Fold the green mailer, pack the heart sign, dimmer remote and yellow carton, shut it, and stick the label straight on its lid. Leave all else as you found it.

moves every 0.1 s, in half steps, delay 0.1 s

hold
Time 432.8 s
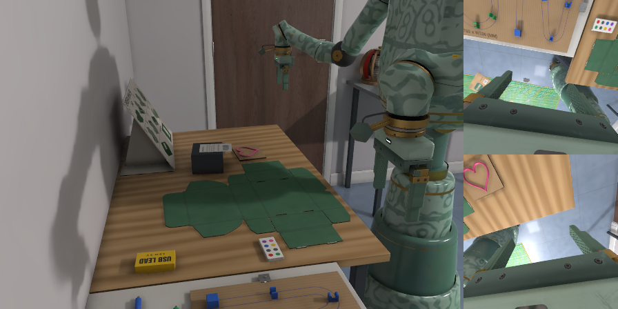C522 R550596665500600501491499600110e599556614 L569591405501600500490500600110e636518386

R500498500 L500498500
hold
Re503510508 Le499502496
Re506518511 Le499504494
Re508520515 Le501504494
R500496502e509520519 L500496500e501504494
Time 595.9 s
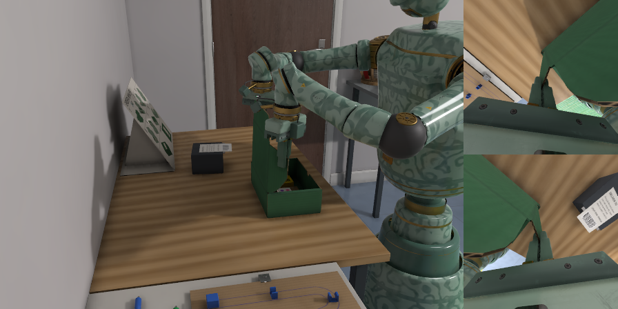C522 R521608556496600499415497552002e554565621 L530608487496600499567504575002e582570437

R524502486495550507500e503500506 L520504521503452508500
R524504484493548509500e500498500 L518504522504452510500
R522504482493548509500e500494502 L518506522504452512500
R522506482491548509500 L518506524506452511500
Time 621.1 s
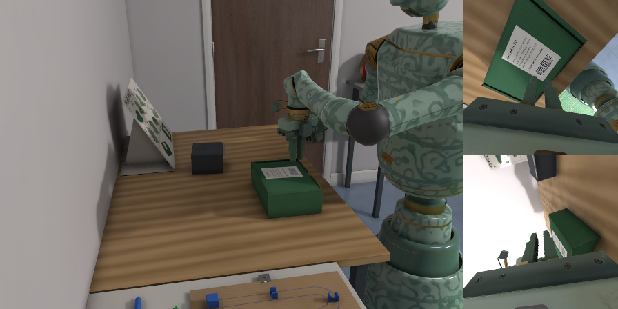C522 R544616566414520453521598503012e636615647 L545619522499600500587500548016e572571457

R500500500 L507462400e533480416
L509464399e538480419
L509464399
L506466398
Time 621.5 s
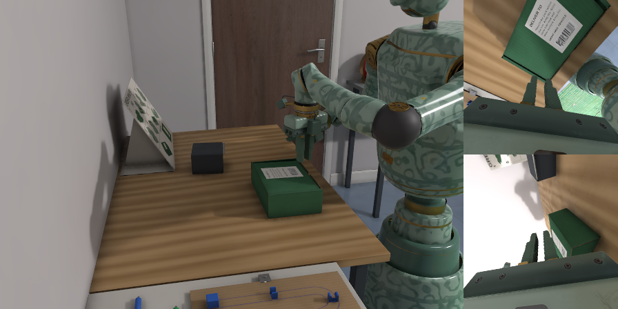C522 R544616565414520453521598503012e636615647 L547611501500600501587500549016e579566439

L505468404
L505480441
L503492479
hold
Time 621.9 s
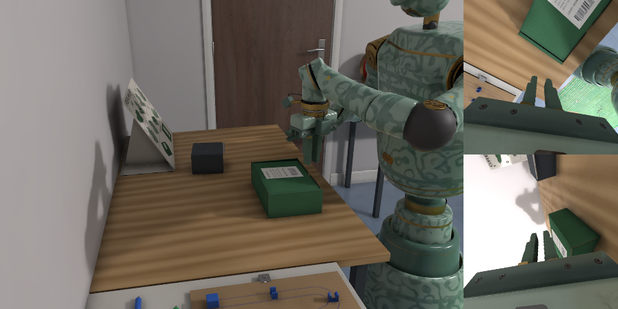C522 R544616565414520453521598503012e636615647 L548605485500600501587500549016e588561426

hold
hold
hold
hold
R500500500500500500540 L500498500500500500540
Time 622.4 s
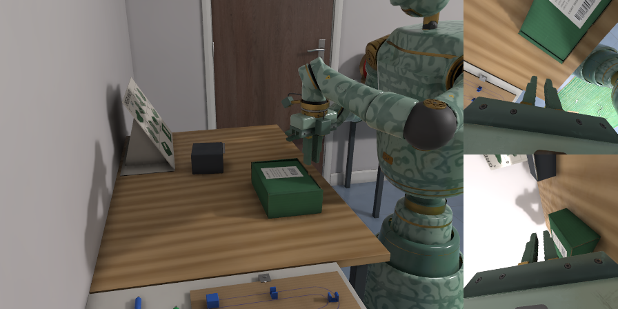C522 R544616565414520453521598503012e636615647 L548605484500600500587500549016e589561425

R500500500500500500540 L500498500500500500540
R502500500500500500540 L500500500500500500540
R502500500500500500528 L502500500500500500531
hold
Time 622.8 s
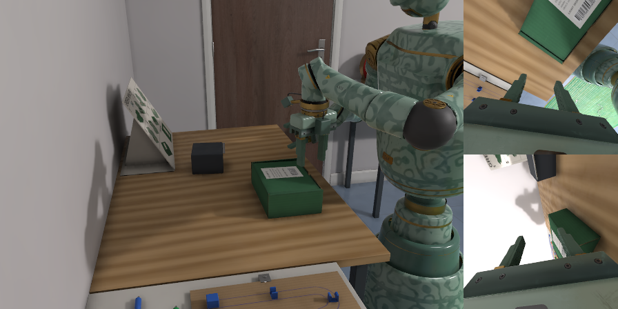C522 R544616565414520453521598503070e636615647 L547605485500600500587500549058e588561425

hold
hold
hold
hold
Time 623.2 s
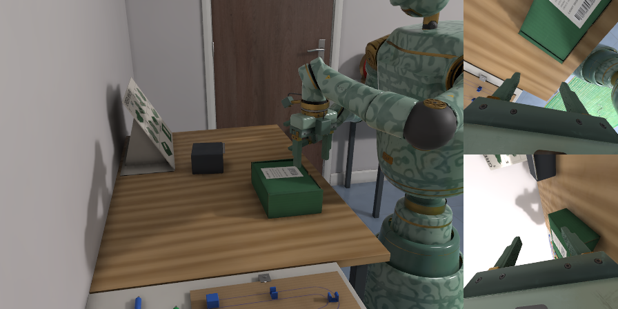C522 R544616565414520453521598503080e636615647 L548605484500600500587500549080e589561425

hold
hold
hold
hold
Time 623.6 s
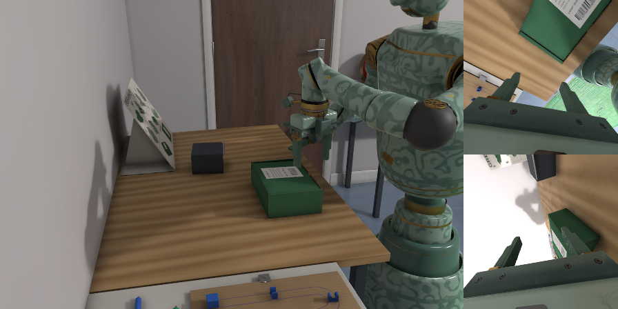C522 R544616565414520453521598503080e636615647 L548605484500600500587500549080e589561425

done
